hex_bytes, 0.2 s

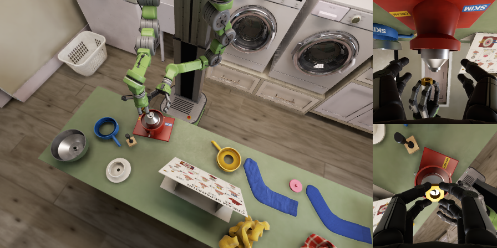R -203 862 496, -1 100 0, -16 0 99, 13, tips 19 -13 144, 18 15 145, -18 14 145, -18 -14 144. L -152 930 558, -36 27 -89, 93 0 -37, 104, tips 18 60 146, 18 -60 146, -18 -60 147, -18 60 147. Base. Camera 1080, 3 90 43, 100 -3 0

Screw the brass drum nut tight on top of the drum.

76B7C97FC7F07FF62DFFF8008008008008008008008008008008008008008008008008008002C7800800800800800800800800800800800800800800800
